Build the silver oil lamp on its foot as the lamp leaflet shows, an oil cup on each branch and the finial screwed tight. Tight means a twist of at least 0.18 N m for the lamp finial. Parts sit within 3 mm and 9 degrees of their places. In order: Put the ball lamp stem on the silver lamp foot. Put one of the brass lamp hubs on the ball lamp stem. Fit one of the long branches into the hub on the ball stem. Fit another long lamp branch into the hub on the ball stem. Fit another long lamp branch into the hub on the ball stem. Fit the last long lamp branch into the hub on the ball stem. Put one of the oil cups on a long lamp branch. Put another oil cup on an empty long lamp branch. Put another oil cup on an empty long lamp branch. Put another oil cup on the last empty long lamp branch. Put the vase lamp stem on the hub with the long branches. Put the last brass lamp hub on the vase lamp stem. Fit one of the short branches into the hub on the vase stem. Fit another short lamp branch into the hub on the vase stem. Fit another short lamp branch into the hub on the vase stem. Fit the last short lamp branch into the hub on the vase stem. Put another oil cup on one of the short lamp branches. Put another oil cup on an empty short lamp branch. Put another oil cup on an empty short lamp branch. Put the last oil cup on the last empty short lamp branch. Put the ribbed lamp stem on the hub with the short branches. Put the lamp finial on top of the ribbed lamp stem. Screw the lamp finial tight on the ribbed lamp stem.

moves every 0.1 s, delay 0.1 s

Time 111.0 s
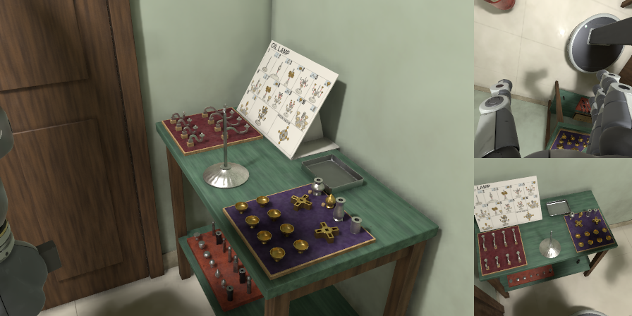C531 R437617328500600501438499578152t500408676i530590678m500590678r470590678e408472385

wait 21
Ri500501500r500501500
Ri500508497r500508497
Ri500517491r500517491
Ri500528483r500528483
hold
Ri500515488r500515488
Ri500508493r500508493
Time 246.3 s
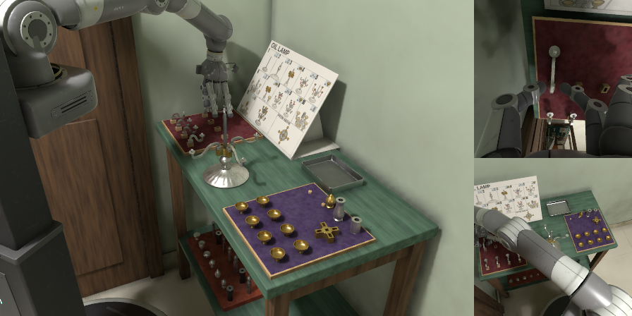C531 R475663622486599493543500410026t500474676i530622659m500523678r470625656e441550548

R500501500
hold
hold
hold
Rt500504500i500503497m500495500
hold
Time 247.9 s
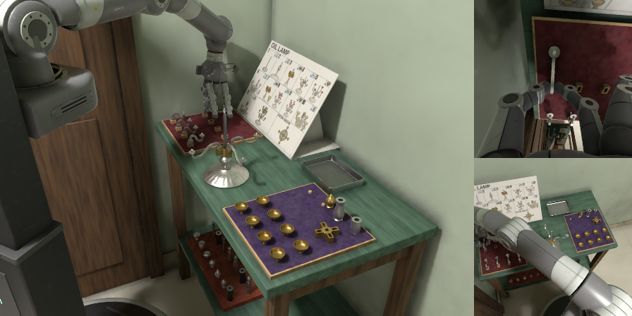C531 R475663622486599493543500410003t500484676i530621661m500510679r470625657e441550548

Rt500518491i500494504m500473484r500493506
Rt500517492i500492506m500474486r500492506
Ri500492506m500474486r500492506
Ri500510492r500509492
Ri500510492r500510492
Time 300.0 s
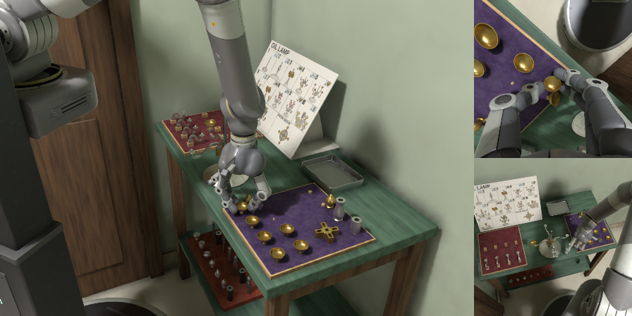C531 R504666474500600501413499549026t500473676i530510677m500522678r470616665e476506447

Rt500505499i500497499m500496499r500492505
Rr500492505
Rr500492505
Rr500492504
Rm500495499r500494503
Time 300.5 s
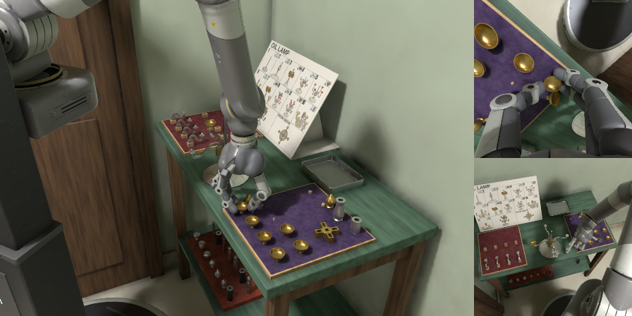C531 R504666474500600501413499549025t500474676i530509677m500522678r470605672e476506447

Rr500495502
Rr500496502
hold
Rt500504499i500498500m500496499r500499500
R500498501t500503499i500499500m500497499r500502499
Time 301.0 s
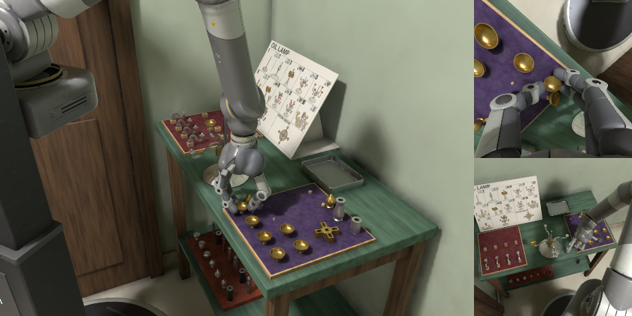C531 R504666474500600501413499549025t500474676i530509677m500521678r470597675e476506447

R500497501r500505498
R500496500t500502499r500506497
R499495500r500506497
R499494500r500505497
R500491500r500505497
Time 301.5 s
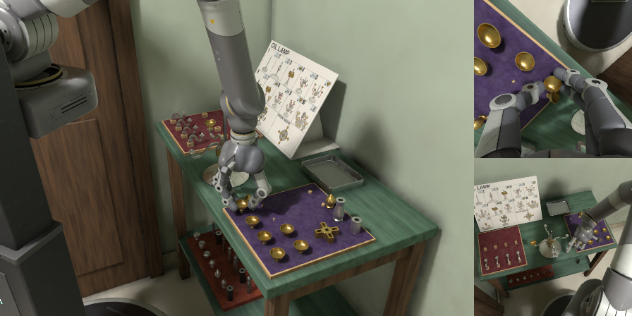C531 R504664474500600501413499549025t500473676i530509678m500521678r470604672e476505447

R500487499r500504498
R501479499500502500500r500503498
R503469500500505501500
R504464500500508501500e482479487
R505465498500509500500e482480489
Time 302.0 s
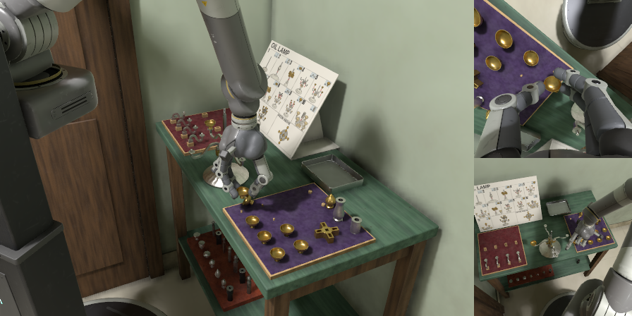C531 R505652474500600501415499553025t500473675i530509678m500521678r470609669e471498444

R506469499500510500500t500503499r500499501
R507473502500511501500r500498501
R509479506500513501500r500497502
R511485509500515500500
R512489511500516500500r500498501
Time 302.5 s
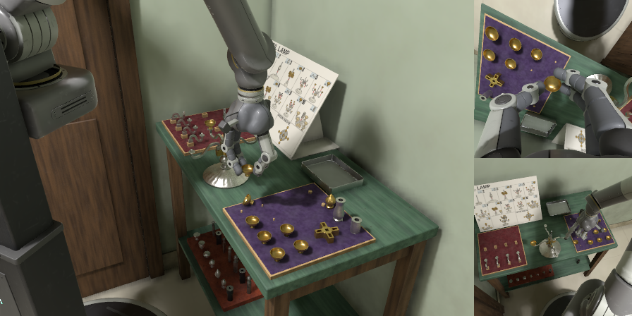C531 R509638475500600501429499571025t500473675i530509678m500521678r470607670e463489441

R512491513500517500500
R512491512500517500500
R512490511500516500500
R511490510500516500500
R512491511500516500500
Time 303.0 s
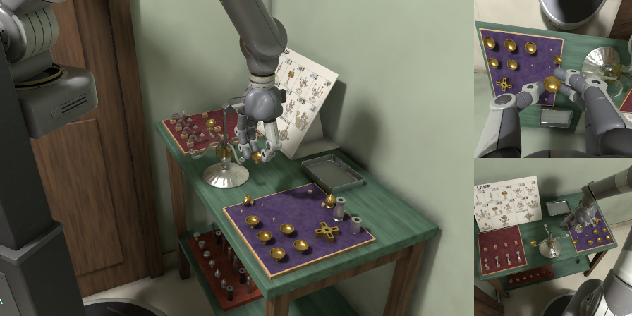C531 R515632481500600501455499590025t500473675i530509678m500521678r470605671e463487447

R511492513500516500500
R510492514500516500500
R507494516500517500500
R505496521500517500500
R505497523500516500500
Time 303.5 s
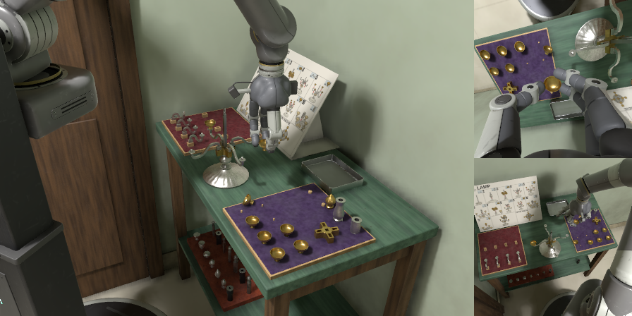C531 R520628490500600501486499599025t500473675i530509678m500521678r470605671e464487454

R505498523500516500500
R504499522500516500500e504503515
R503500521500517499500e503504515
R503500521500517499500e503504516
R503500523500516500500
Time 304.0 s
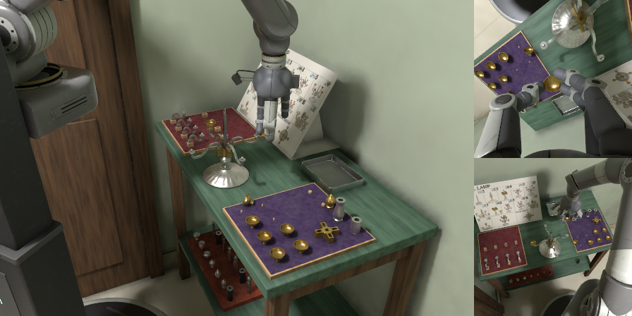C531 R522628502500600500519499598025t500473675i530509678m500521678r470605671e466488463

R503500523500516500500
R504500522500516500500
R502500523500516500500
R498502524500516500500
R494503524500516499500
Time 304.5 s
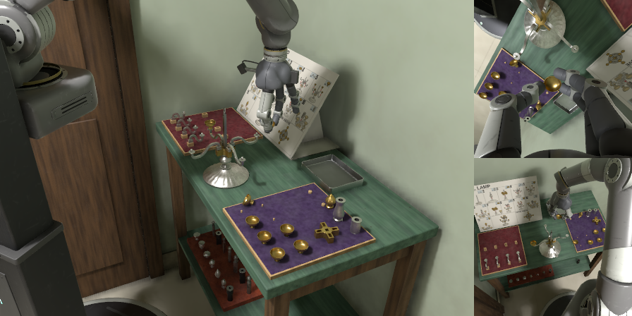C531 R524628515500600500548500588025t500473675i530509678m500521678r470605671e467490473

R492503525500517499500
R491505524500516500500
R490507524500515500500
R489511522500513500500
R488514518500510500500
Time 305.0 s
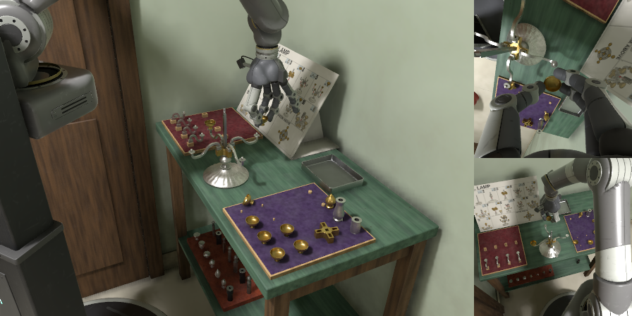C531 R519631529500600500573500569025t500473675i530509678m500521678r470605671e466492484

R490515511500506500500
R495513505
R499509501
R501503499501500499500
R500500499
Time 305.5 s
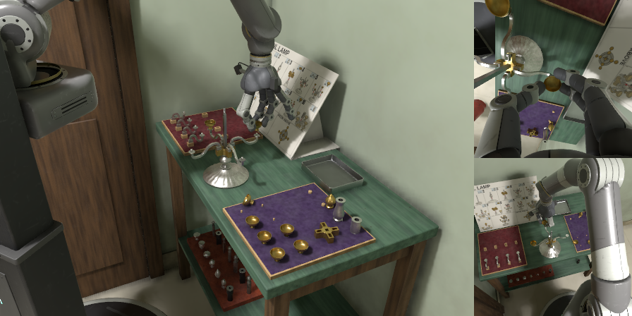C531 R516638533500600500578500563025t500473675i530509678m500521678r470605671e467495490

R500500500500500500500
R500500500
R500500500
hold
hold
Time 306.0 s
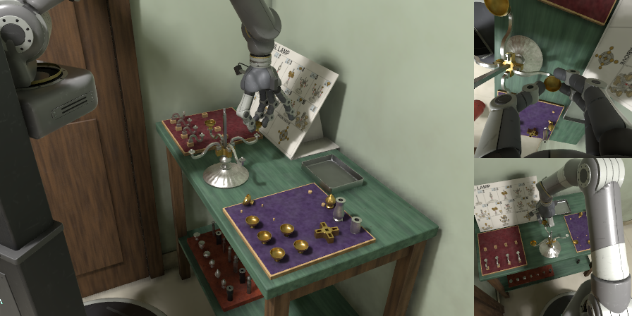C531 R516638533501600500578500563025t500473675i530509678m500521678r470605671e467495490

R500501499
R500501498
R500501498
hold
R500501499
